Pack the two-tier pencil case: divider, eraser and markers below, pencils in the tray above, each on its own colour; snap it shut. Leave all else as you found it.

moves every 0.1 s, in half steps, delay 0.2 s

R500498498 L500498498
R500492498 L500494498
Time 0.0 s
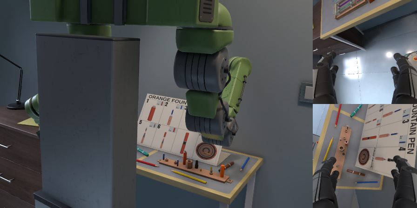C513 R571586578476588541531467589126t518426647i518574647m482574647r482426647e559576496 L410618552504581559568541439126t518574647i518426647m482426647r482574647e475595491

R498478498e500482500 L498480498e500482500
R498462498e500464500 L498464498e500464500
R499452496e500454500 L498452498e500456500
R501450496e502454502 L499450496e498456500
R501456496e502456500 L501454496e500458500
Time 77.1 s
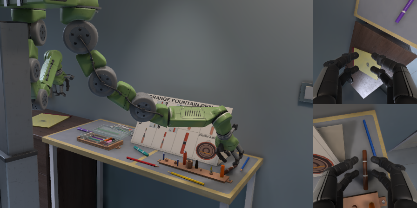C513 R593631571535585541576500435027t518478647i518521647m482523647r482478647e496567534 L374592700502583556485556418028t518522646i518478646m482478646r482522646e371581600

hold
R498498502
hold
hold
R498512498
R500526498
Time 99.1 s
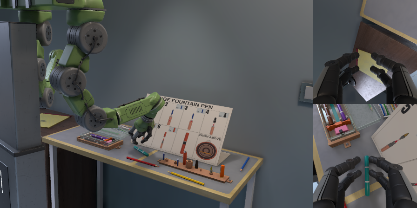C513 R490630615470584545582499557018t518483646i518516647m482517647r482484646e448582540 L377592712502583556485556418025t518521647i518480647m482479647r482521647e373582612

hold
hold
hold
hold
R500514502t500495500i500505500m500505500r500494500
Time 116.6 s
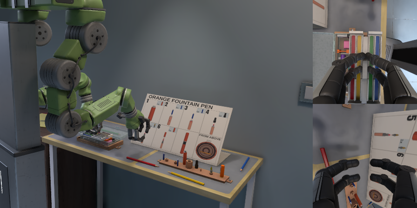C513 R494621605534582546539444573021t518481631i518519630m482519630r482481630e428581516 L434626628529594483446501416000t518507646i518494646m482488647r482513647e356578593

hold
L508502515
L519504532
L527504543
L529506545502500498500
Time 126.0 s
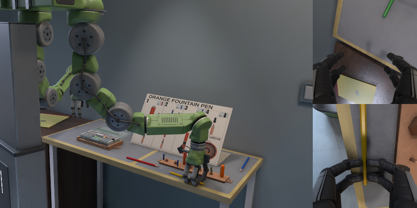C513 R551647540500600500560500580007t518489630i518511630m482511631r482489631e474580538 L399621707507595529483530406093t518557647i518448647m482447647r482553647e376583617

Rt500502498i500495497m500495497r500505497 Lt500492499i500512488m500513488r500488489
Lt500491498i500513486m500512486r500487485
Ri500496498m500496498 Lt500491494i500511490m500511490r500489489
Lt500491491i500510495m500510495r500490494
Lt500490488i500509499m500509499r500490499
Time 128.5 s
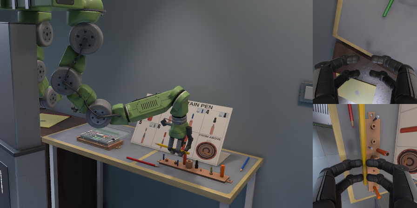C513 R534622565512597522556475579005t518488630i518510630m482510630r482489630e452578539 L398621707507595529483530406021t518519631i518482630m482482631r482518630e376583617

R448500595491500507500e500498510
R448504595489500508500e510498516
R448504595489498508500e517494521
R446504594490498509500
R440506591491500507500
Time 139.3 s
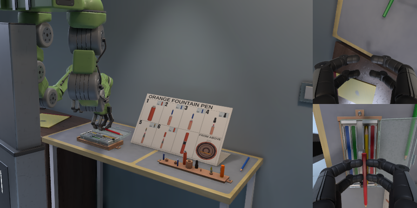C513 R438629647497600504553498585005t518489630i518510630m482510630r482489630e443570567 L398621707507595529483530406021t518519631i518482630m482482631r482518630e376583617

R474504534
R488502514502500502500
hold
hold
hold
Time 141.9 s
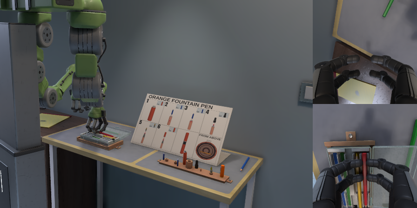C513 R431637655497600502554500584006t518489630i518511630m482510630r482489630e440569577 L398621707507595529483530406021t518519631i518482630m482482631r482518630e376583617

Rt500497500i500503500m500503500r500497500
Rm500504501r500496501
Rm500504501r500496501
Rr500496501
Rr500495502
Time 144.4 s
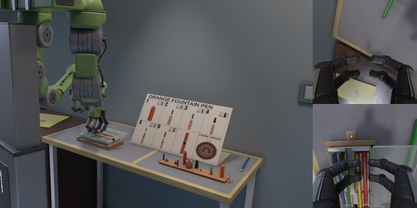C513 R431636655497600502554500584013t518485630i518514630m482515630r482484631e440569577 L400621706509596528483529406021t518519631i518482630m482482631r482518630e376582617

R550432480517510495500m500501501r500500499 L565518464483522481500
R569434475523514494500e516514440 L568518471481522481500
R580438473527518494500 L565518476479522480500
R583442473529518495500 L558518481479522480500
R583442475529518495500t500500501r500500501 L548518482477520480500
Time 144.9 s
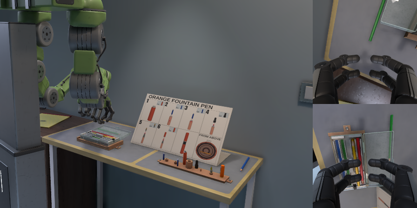C513 R444619652501598518561485578014t518485630i518515630m482515631r482485630e444570563 L417626698527596510470518406021t518519631i518482630m482482631r482518630e378582621

R582442473529518495500 L540518480477520482500
R582440473527518494500 L534518481477522482500
R583442473523520496500 L528516480477522482500
R583444475519522497500 L523512484481518483500
R583446475515522496500 L518510487484514485500
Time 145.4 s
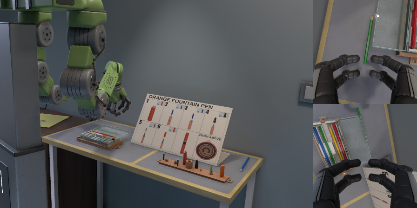C513 R467602646510590542572465560014t518485631i518515630m482515631r482484631e446572548 L429632693542589482453505412021t518519631i518482630m482482631r482518630e381580631

R579448479513522496500 L512508490489510490500
R568454481509522495500
R549468484505518497500
R530478489502512498500 L499498496500500500500
R524484490502508498500
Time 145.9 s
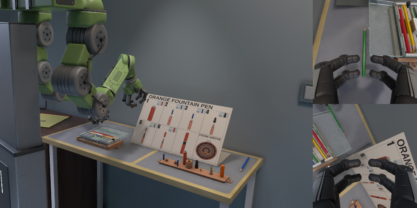C513 R488589641521584549581457540014t518485631i518515630m482515631r482484631e448570546 L433634690548582469445501416021t518519631i518482630m482482631r482518630e381579635

R528482490502508498500e507500507
R543472487502514498500e512498512
R560460481502520498500e517490517
R573452476502522498500e521486520
R582450471504524499500
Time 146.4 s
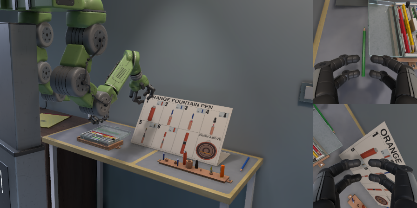C513 R497583639527583549584455530014t518485631i518515630m482515631r482484631e450569549 L433633690548582469445500416021t518519631i518482630m482482631r482518630e381579635

R584450467504524499500
R585446465502522498500
R583446463500522500500
R581448463500520502500
R579450462500518502500
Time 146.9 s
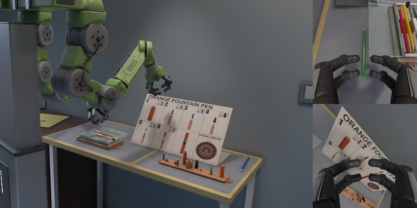C513 R520569631537582544588455510014t518485631i518515630m482515631r482484631e459562555 L433633690548582469445500416021t518519631i518482630m482482631r482518630e381579635

R575452464500518500500
R562460470500516500500
R544470477500512500500
R525480486
R507492493500502498500
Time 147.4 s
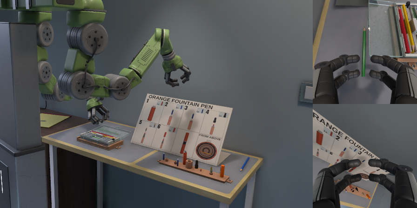C513 R540558623541583538590457496014t518485631i518515630m482515631r482484631e469553559 L433633690548582469445500416021t518519631i518482630m482482631r482518630e381579635

hold
hold
hold
hold
L500512502
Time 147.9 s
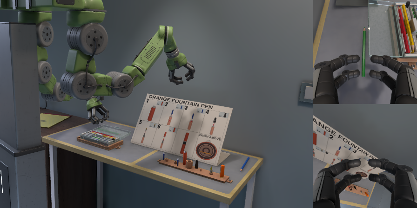C513 R542556622543582537590456495014t518485631i518515630m482515631r482484631e470553559 L433633690548582469445500416021t518519631i518482630m482482631r482518630e381579635

L501528504
L501534504
L500534502
L500530500500500500500
L498524498
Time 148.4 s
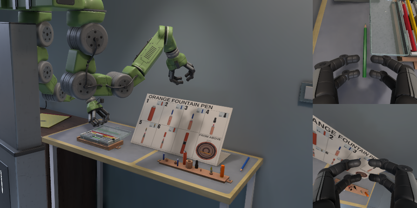C513 R542556622543582537590456495014t518485631i518515630m482515631r482484631e470553559 L433639691548582469445500417021t518519631i518482630m482482631r482518630e382580637

L498514498
hold
hold
Lm500499501
Lt500497500i500502501m500502501r500498501
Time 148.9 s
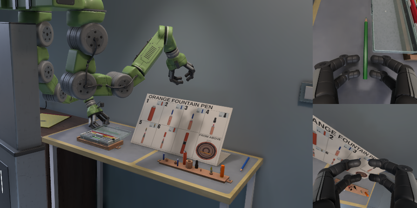C513 R542556621543582537590456495014t518485631i518515630m482515631r482484631e469553559 L433644691548582469445500417021t518519631i518482630m482482630r482518630e382580637

Lt500494500i500505501m500504501r500496501
Li500505500m500505500r500496500
Lt500496500i500506499m500505500r500495500
Lt500497500i500506499m500505500r500495500
Lt500497500i500505500m500504501
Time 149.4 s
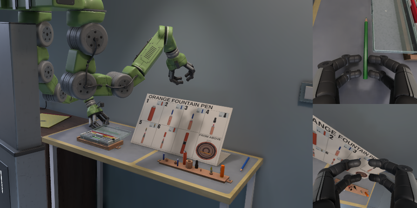C513 R542556622543582537590456495014t518485631i518515630m482515631r482484631e470553559 L433644691548582469445500416010t518513631i518487631m482487630r482514630e382580637

Lt500497500i500505500m500504501r500496501
Lt500496499i500505500m500502500r500498500
Lt500496500i500504500m500499500r500501500
Lt500496500i500503500r500501500
L496502497t500500499i500502499m500502499r500498499
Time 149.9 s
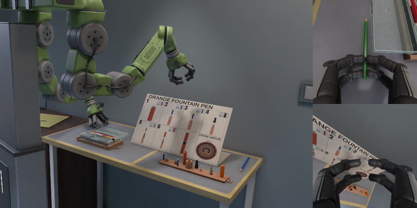C513 R542556622543582537590456495014t518485631i518515630m482515631r482484631e470553559 L433644691548582469445500416000t518507631i518494631m482490630r482511630e382580637

L487500506t500500498i500503497m500504499r500496499
L473498514
L469500517t500498499i500504498m500504499r500496499
L473502516i500503499
L482502509
hold
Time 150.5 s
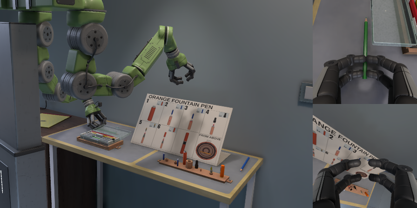C513 R542556621543582537590456495014t518485631i518515630m482515631r482484631e470553559 L428644694548582469445500416000t518508630i518495630m482490631r482511631e381580640

hold
hold
Lt500500499i500501499m500503499r500497499
Lt500504500i500496500m500499499r500501499
Lt500509500i500489500m500493500r500506500
Lt500510501i500488500m500492500r500508500
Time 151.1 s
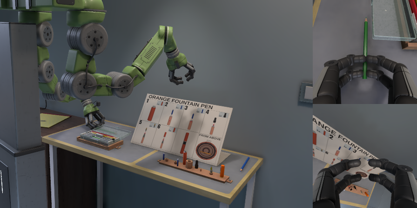C513 R542556621543582537590456495014t518485631i518515630m482515631r482484631e470553559 L427644695548582469445500416000t518509630i518494630m482490630r482511630e381579640

Lm500491501r500508501
Lm500493501r500507501
Lm500494502
Lr500504502
Lr500503502
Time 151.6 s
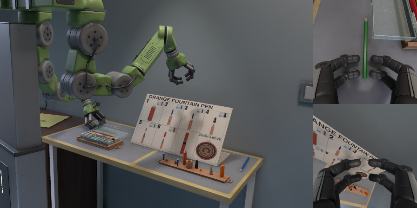C513 R542556622543582537590456495014t518485631i518515630m482515631r482484631e470553559 L427644695548582469445500416021t518519631i518482630m482481630r482519630e381579640

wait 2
L501478496502500502500r500502502
L501456494505500507500m500498502
L503454494512500516500m500501500r500499500
L506466491516500523500m500503499r500498499
L506482491522500528500
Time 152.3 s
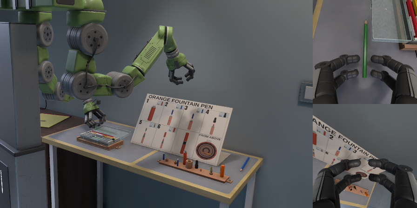C513 R542556622543582537590456495014t518485631i518515630m482515631r482484631e470553559 L427638695544585471445500416021t518519631i518482630m482479632r482521632e381579637

L506496491523500530500
R500500498 L505504493521500530500r500499500
L505506493519500530500
L503504494516500523500
L503502496514500516500
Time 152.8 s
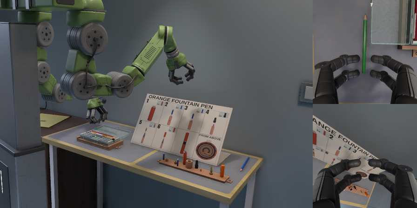C513 R542556621543582537590456495014t518485631i518515630m482515631r482484631e470553559 L428636694520597489445502417021t518519631i518482630m482481631r482519631e384580630

L502498498511500518500
L503496496511500522500
L500496498508500515500
hold
hold
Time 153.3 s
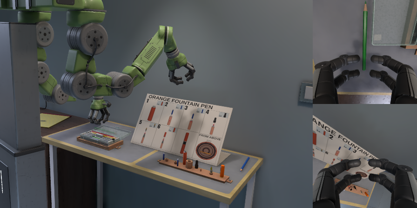C513 R542556622543582537590456495014t518485631i518515630m482515631r482484631e470553559 L428636693501600500445501417021t518519631i518482630m482481630r482519631e387580628

L498500498
hold
hold
L500514500
L500528502498500500500
L500536502
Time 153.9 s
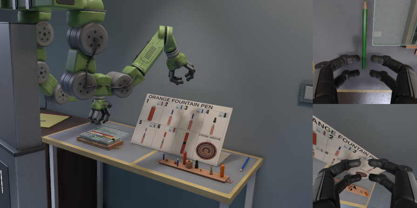C513 R542556622543582537590456495014t518485631i518515630m482515631r482484631e470553559 L428638694500600501445501417021t518519631i518482630m482481630r482519631e387580628

L500536502
L498530502
L498524500
hold
L498504498
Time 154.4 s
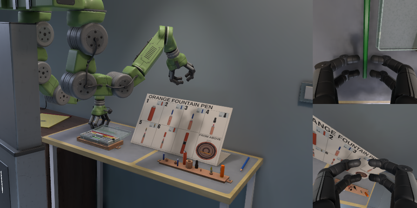C513 R542556622543582537590456495014t518485631i518515630m482515631r482484631e470553559 L428647694500600500445500417021t518519631i518482630m482481630r482519631e387582629

L498502498
hold
Lt500498500i500502500m500502500r500497500
Lt500495500i500504500m500505500r500495500
Li500504500
Lt500496500i500504500m500504500r500495500
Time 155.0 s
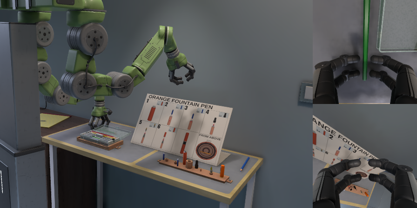C513 R542556621543582537590456495014t518485631i518515630m482515631r482484631e470553559 L428647694500600500445500417015t518515630i518484630m482484630r482515630e387582629

Lt500497500i500504500m500504500r500495500
Lt500497500i500504500m500504500
Lt500497501i500504501m500504501r500496501
Lt500497500i500500501m500499500r500501500
Lt500500499i500502499m500502499r500498499
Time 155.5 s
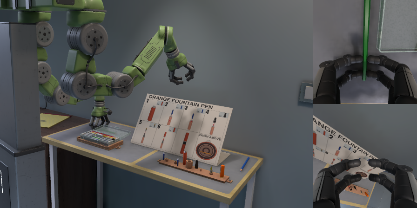C513 R542556621543582537590456495014t518485631i518515630m482515631r482484631e470553559 L428647694500600500445500417006t518511631i518489631m482489631r482511631e387582629

Lt500499498i500505497m500505497r500495497
hold
L502496502
L503494505i500504498
L503494505
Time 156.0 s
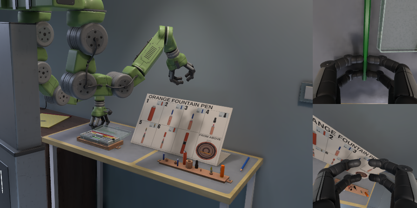C513 R542556622543582537590456495014t518485631i518515630m482515631r482484631e470553559 L428647695500600500445500417005t518511630i518490630m482489630r482510630e387582629

L500496500t500498499i500503498
hold
hold
L498478498
L500456498
L503444494496498499500e505492507
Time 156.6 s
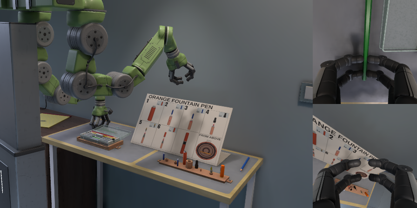C513 R542556622543582537590456495014t518485631i518515630m482515631r482484631e470553559 L429646695500600500445500417005t518511630i518490630m482489630r482510630e388581630

L505446493494494497500
L507458493494494497500
L506474489492496499500
L507480481492494499500i500503499
L506478466494494499500
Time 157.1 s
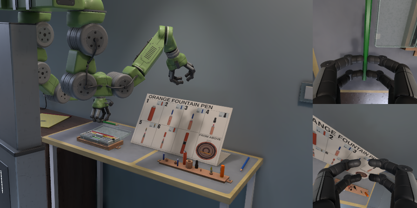C513 R542556622543582537590456495014t518485631i518515630m482515631r482484631e470553559 L430634694502600497448498415005t518511630i518490630m482489630r482510630e389578631

L496482439500496502500
L488490415506500503500
L482494400510502504500
L481496395511502506500
Re502498502 L481498395511502506500e443510426
